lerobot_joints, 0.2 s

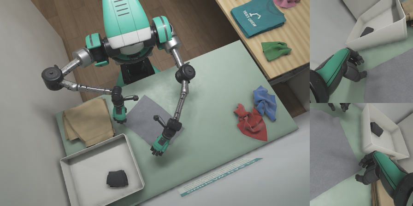R joints 141 53 -118 128 77 -79 94, 483 -161 73, -13 5 -99, 93 -34 -14, 32, tips 15 23 125, 20 70 126, 4 70 125, -13 71 122, -28 73 109. L joints 95 13 -64 53 83 -57 -21, 723 -28 78, 10 -15 -98, -59 79 -18, 29, tips 15 -26 124, 21 -69 126, 4 -69 125, -13 -70 122, -27 -72 109. Torso joints 135. Base. Camera 791 -33 1206, -28 6 -96, 29 96 -2
{"right_j1.pos": 140.7, "right_j2.pos": 53.0, "right_j3.pos": -118.4, "right_j4.pos": 127.8, "right_j5.pos": 76.7, "right_j6.pos": -78.6, "right_j7.pos": 94.5, "right_grip.pos": 34, "right_thumb_x.pos": 15.0, "right_thumb_y.pos": 23.0, "right_thumb_z.pos": 124.7, "right_index_x.pos": 20.4, "right_index_y.pos": 70.4, "right_index_z.pos": 125.7, "right_middle_x.pos": 3.6, "right_middle_y.pos": 70.4, "right_middle_z.pos": 125.3, "right_ring_x.pos": -12.7, "right_ring_y.pos": 70.9, "right_ring_z.pos": 121.7, "right_little_x.pos": -27.9, "right_little_y.pos": 73.2, "right_little_z.pos": 109.5, "left_j1.pos": 94.9, "left_j2.pos": 12.7, "left_j3.pos": -63.8, "left_j4.pos": 53.5, "left_j5.pos": 82.6, "left_j6.pos": -57.2, "left_j7.pos": -20.5, "left_grip.pos": 30, "left_thumb_x.pos": 15.0, "left_thumb_y.pos": -25.6, "left_thumb_z.pos": 123.9, "left_index_x.pos": 21.0, "left_index_y.pos": -69.0, "left_index_z.pos": 125.6, "left_middle_x.pos": 3.7, "left_middle_y.pos": -69.5, "left_middle_z.pos": 125.3, "left_ring_x.pos": -12.5, "left_ring_y.pos": -69.8, "left_ring_z.pos": 121.6, "left_little_x.pos": -27.3, "left_little_y.pos": -72.4, "left_little_z.pos": 109.4, "t1.pos": 135.1, "forward.pos": 0.0, "left.pos": 0.0, "turn_left.pos": 0.0}

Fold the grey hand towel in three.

{"right_j1.pos": 140.6, "right_j2.pos": 56.2, "right_j3.pos": -117.9, "right_j4.pos": 129.1, "right_j5.pos": 75.3, "right_j6.pos": -74.7, "right_j7.pos": 85.3, "right_grip.pos": 34, "right_thumb_x.pos": 15.1, "right_thumb_y.pos": 22.8, "right_thumb_z.pos": 124.7, "right_index_x.pos": 20.5, "right_index_y.pos": 70.3, "right_index_z.pos": 125.7, "right_middle_x.pos": 3.5, "right_middle_y.pos": 70.2, "right_middle_z.pos": 125.4, "right_ring_x.pos": -12.8, "right_ring_y.pos": 70.3, "right_ring_z.pos": 121.6, "right_little_x.pos": -27.8, "right_little_y.pos": 72.5, "right_little_z.pos": 109.5, "left_j1.pos": 93.7, "left_j2.pos": 21.6, "left_j3.pos": -65.6, "left_j4.pos": 69.4, "left_j5.pos": 77.1, "left_j6.pos": -58.0, "left_j7.pos": -6.1, "left_grip.pos": 33, "left_thumb_x.pos": 14.8, "left_thumb_y.pos": -23.5, "left_thumb_z.pos": 124.3, "left_index_x.pos": 21.2, "left_index_y.pos": -70.2, "left_index_z.pos": 125.8, "left_middle_x.pos": 3.8, "left_middle_y.pos": -70.1, "left_middle_z.pos": 125.5, "left_ring_x.pos": -12.5, "left_ring_y.pos": -70.6, "left_ring_z.pos": 121.6, "left_little_x.pos": -27.2, "left_little_y.pos": -73.3, "left_little_z.pos": 109.4, "t1.pos": 134.8, "forward.pos": 0.0, "left.pos": -0.1, "turn_left.pos": 0.0}
